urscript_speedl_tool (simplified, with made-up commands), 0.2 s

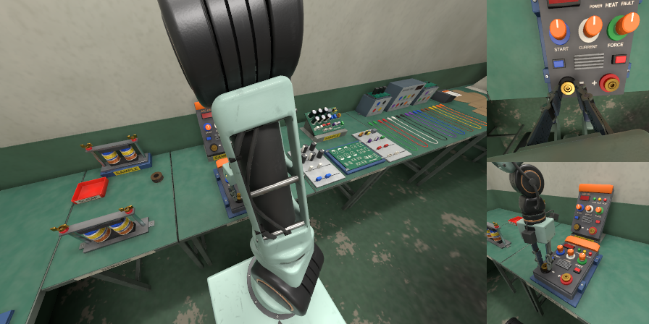R -18 587 377, 0 100 -1, 85 1 52, 30. Base. Camera 681, 0 72 69, 100 0 0

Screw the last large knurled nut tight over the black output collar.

speedl(in_tool([0.000, 0.000, 0.000, -0.03, -0.01, 1.26]), a=5)
rq_move(214)
set_base([0.000, 0.000, 0.00])
